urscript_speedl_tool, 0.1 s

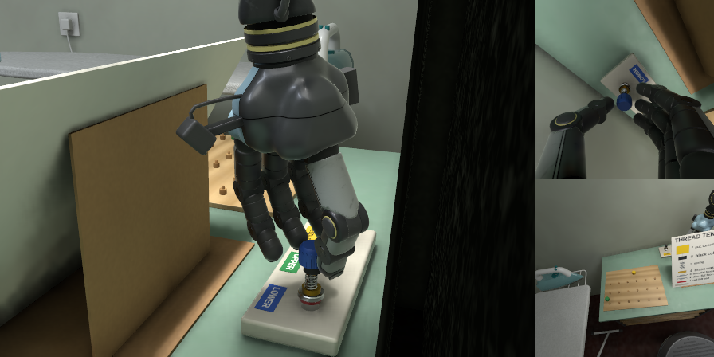R 47 221 446, 18 98 9, -46 1 89, 35, tips 0 -30 176, 30 27 178, 0 28 178, -30 28 178. Camera 1077, 1 34 94, 100 -2 0

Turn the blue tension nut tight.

speedl(in_tool([0.000, 0.000, 0.000, -0.21, 0.01, -0.86]), a=5)
rq_move(196)
set_thumb([0.000, 0.000, 0.000])
set_index([0.000, 0.000, 0.000])
set_middle([0.000, 0.000, 0.000])
set_ring([0.000, 0.000, 0.000])
